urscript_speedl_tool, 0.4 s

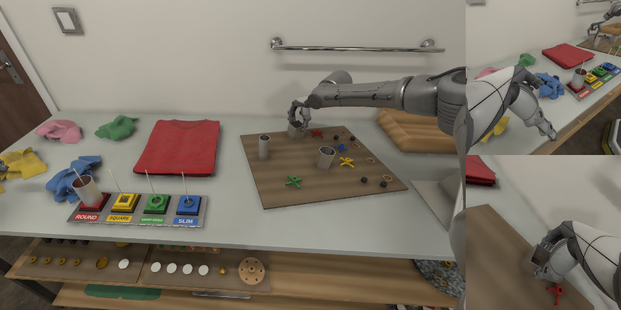R 262 469 751, 0 100 2, -38 -2 93, 46, tips 13 19 134, 26 81 135, 7 81 135, -11 43 68. L -623 389 353, 48 87 -15, -30 0 -96, 104, tips 9 10 133, 25 -112 135, 7 -113 135, -11 -113 131. Base. Head -15 40. Camera 535, 0 64 77, 100 0 0

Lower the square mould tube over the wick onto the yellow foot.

speedl(in_tool([0.030, -0.003, -0.104, 0.00, 0.00, 0.01]), a=5) # right
rq_move(179) # right
set_thumb([0.000, 0.003, -0.002]) # right
set_index([-0.001, -0.004, 0.001]) # right
set_middle([0.000, -0.003, 0.000]) # right
set_ring([0.000, 0.001, -0.010]) # right
speedl(in_tool([0.000, 0.000, 0.000, 0.00, 0.00, 0.00]), a=5) # left
rq_move(0) # left
set_thumb([0.000, 0.000, 0.000]) # left
set_index([0.000, 0.000, 0.000]) # left
set_middle([0.000, 0.000, 0.000]) # left
set_ring([0.000, 0.000, 0.000]) # left
set_base([0.000, 0.000, 0.000])
set_head([0.00, 0.00])
